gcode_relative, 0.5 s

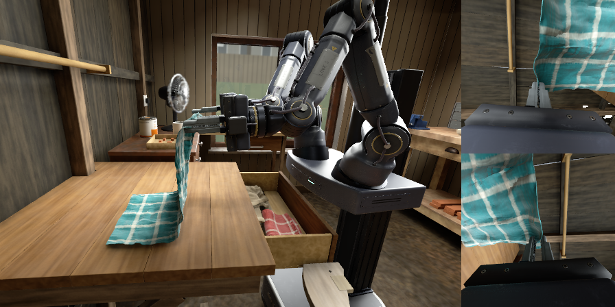R 599 57 1081, 98 -14 -10, 10 -1 99, 11. L 628 259 1081, 98 -15 -10, -10 2 -99, 2. Base. Camera 647 709 1156, -22 -93 -28, -97 22 4

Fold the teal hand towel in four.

T1 G91 G1 X-1.2 Y0.4 Z0.7 A0.0 B0.0 C0.0 S5.8
T2 G91 G1 X-1.2 Y0.4 Z0.6 A0.0 B0.0 C0.0 S0.0
